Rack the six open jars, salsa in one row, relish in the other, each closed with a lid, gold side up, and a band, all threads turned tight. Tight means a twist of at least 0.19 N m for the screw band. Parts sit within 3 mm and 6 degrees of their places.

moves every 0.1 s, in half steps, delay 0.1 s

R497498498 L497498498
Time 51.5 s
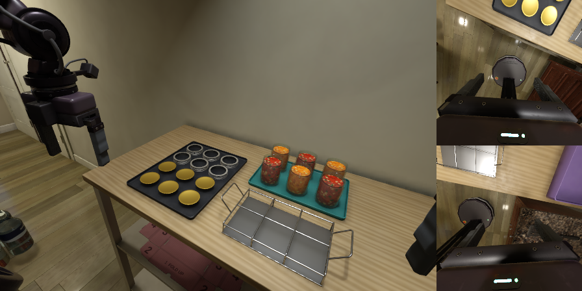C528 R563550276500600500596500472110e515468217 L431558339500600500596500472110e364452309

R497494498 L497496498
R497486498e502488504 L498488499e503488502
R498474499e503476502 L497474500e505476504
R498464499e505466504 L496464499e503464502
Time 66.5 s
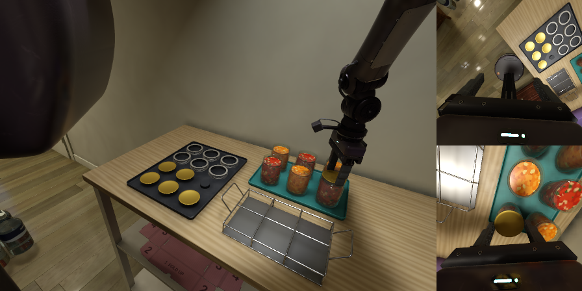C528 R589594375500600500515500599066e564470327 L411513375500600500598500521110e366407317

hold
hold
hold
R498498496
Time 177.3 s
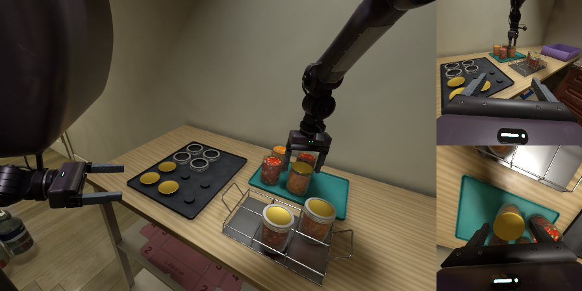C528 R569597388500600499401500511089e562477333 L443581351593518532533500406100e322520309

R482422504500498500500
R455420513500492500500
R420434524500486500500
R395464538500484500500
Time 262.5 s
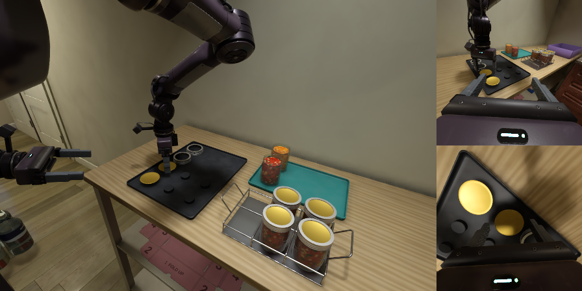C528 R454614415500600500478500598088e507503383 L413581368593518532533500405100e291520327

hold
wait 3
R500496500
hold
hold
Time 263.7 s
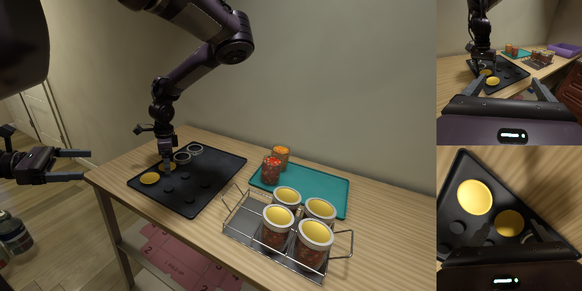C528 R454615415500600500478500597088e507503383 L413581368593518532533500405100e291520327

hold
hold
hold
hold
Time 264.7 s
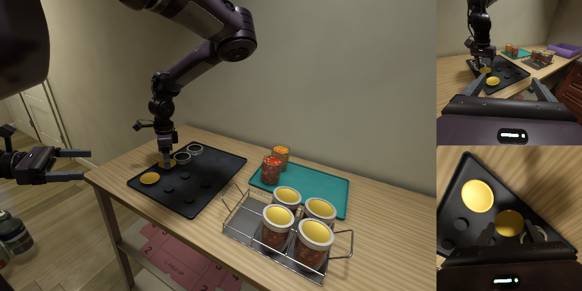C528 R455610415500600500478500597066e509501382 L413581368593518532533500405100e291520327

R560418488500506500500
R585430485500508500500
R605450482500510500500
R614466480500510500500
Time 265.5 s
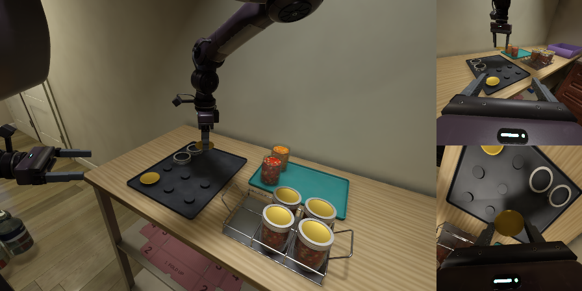C528 R493587409500600500490500599066e530481356 L413581368593518532533500405100e291520327

R617478479500508500500
R614478480500508500500
R606480481501510498500e507482462
R589484483501510498500e504492472
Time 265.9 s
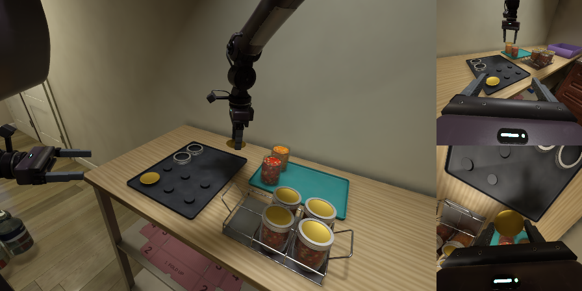C528 R520583404500600500497500600066e533473344 L413581368593518532533500405100e291520327

R570492488500510500500e502498484
R545502491500508500500
R519512495501506498500
R504514495
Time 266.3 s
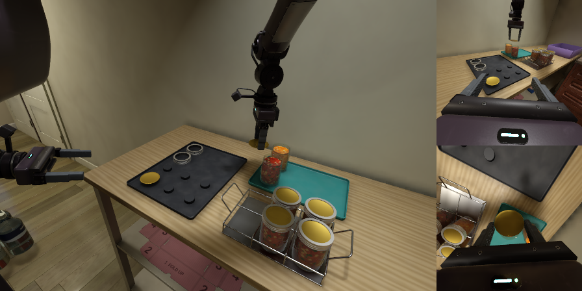C528 R536581402500600500504500600066e534471339 L413581368593518532533500405100e291520327

R498506496498502499500
hold
hold
hold
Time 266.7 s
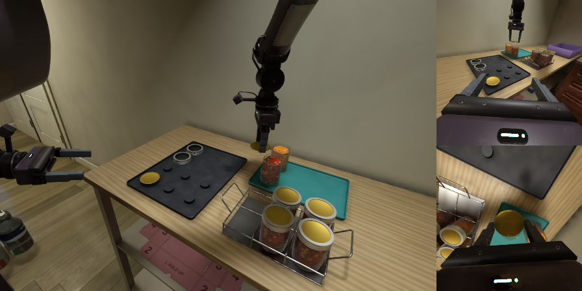C528 R537583401501600500506500600066e534472340 L413581368593518532533500405100e291520327

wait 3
R514508498
R532518497502500501500
R548528494
R555536492
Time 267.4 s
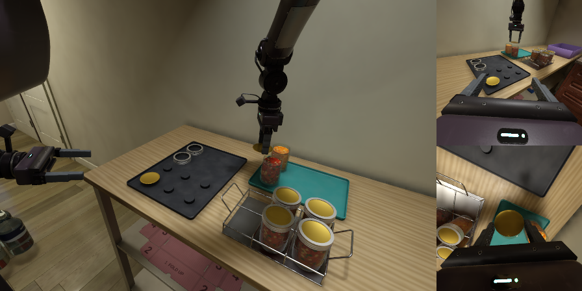C528 R540585402500600500506500600066e534472341 L413581368593518532533500405100e291520327

R539536495
R518528496
R502514497
hold
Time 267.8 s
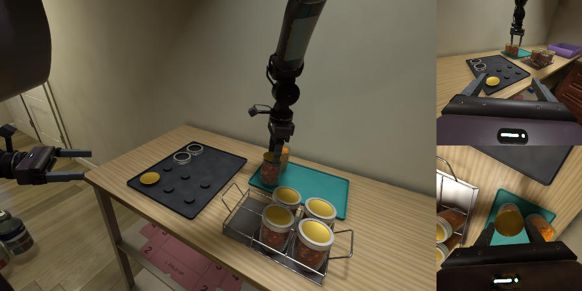C528 R549593401500600500505500600066e533475345 L413581368593518532533500405100e291520327

R498498496
R500498497
R500498497500500500510
hold
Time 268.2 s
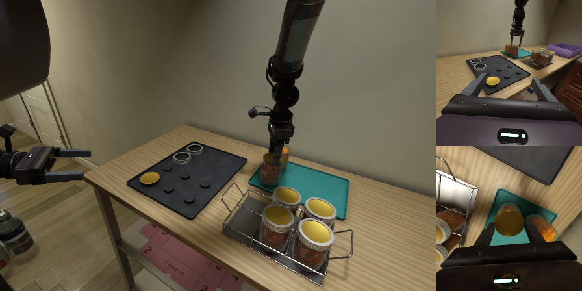C528 R549594401500600500506500600066e533475346 L413581368593518532533500405100e291520327

R498498499
hold
hold
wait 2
R498506496
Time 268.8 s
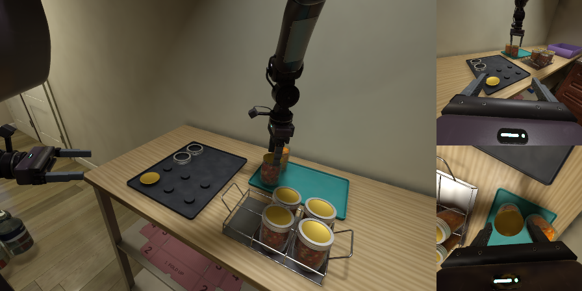C528 R549594401500600500506500600076e533475346 L413581368593518532533500405100e291520327

R497516498
R497518498
R497516498
hold
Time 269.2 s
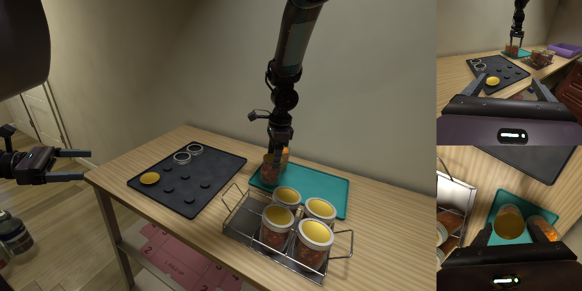C528 R549597401500600500506500600076e533477347 L413581368593518532533500405100e291520327

R498500499
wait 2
R500498497500500500474
hold
R497498498
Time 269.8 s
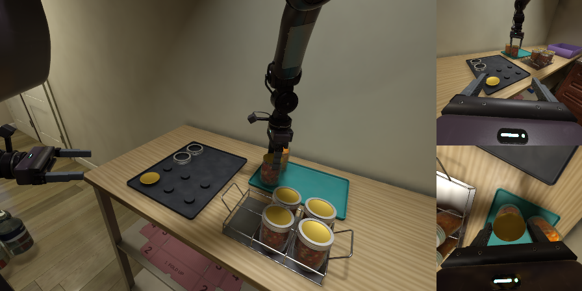C528 R549598401500600500506500600076e533477348 L413581368593518532533500405100e291520327

R497498498
hold
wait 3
R500498497501500498510
hold
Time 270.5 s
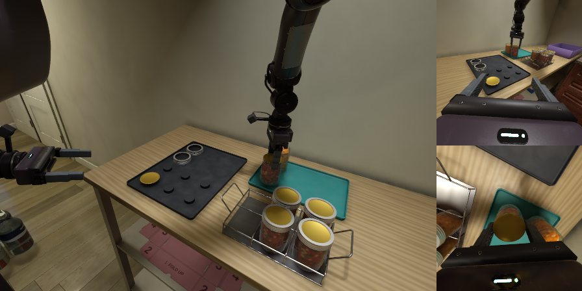C528 R549598401500600500506500600066e533477348 L413581368593518532533500405100e291520327

hold
hold
hold
hold
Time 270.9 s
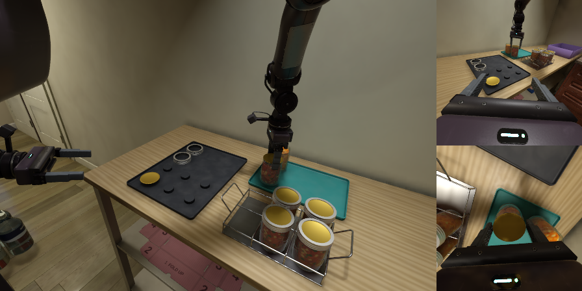C528 R549598401500600500506500600076e533477348 L413581368593518532533500405100e291520327

R497498498500490500500
R497498498500472500500
R498498499500446500500
R498498499500416500500
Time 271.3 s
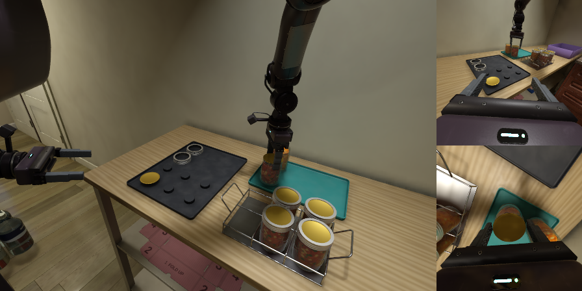C528 R549598401500600500496500600076e533477348 L413581368593518532533500405100e291520327

R498496499500400500500
R500496497500394500500
R498498496500392500500
R497498498500392500500
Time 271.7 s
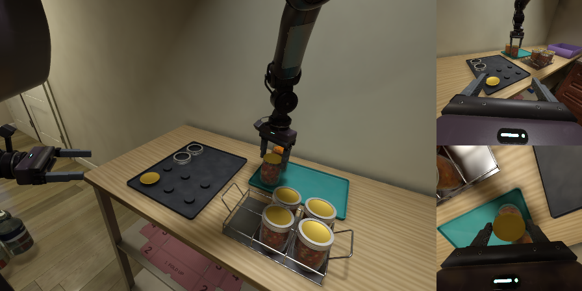C528 R549598401500600500431500572076e533477348 L413581368593518532533500405100e291520327

R498498499502408501500
R498498499502434501500
R498498496500462500500
R498498496500484500500
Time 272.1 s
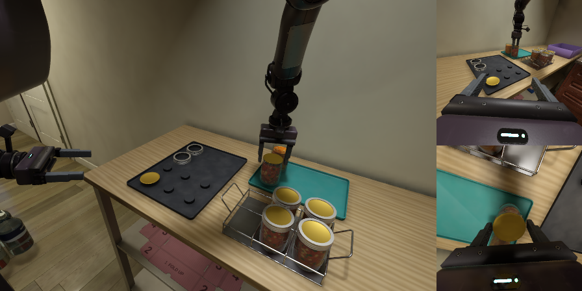C528 R549598401500600500401500512076e533477348 L413581368593518532533500405100e291520327

hold
hold
R498498499501500498474
hold
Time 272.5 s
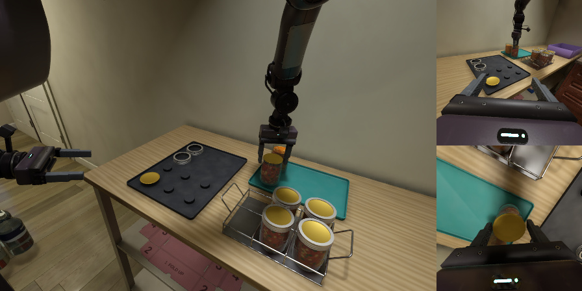C528 R549598401499600500400499505076e533477348 L413581368593518532533500405100e291520327

hold
hold
hold
hold
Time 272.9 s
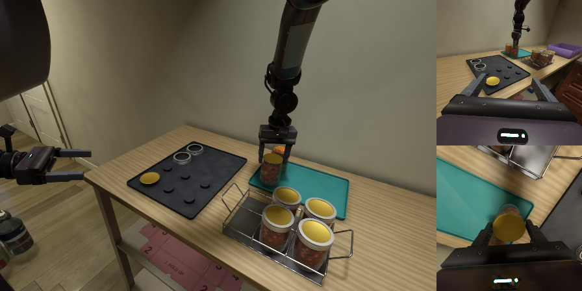C528 R549598401500600500400500505066e533477348 L413581368593518532533500405100e291520327

hold
hold
R498498499500500500522
hold
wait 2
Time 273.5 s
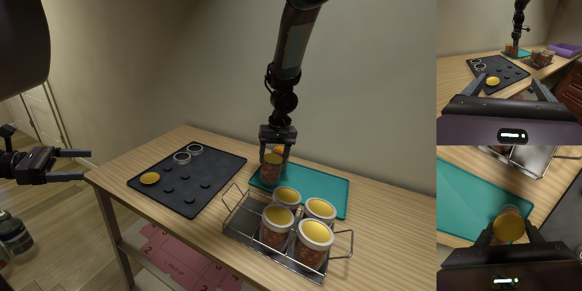C528 R549598401500600500400500505072e533477348 L413581368593518532533500405100e291520327

hold
R498496496
R498488496
R500472497
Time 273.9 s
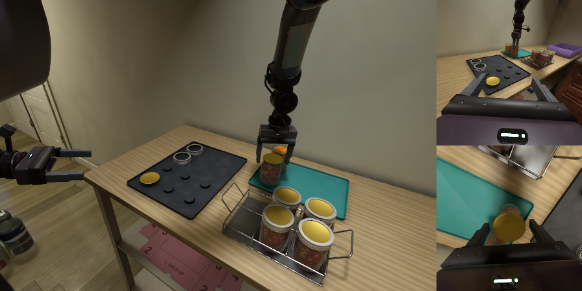C528 R549598401500600500400500505088e533477348 L413581368593518532533500405100e291520327

R497450498
R493424499500498500500e506478469
R468428508500494500500e505486471
R426458524500490500500
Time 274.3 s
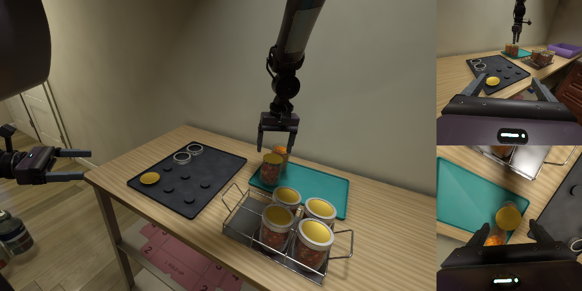C528 R548586401500600501400500504088e533472343 L413581368593518532533500405100e291520327

R397492534500486500500
R387516542500484500500
R386528543499484502500
R387530542499484502500
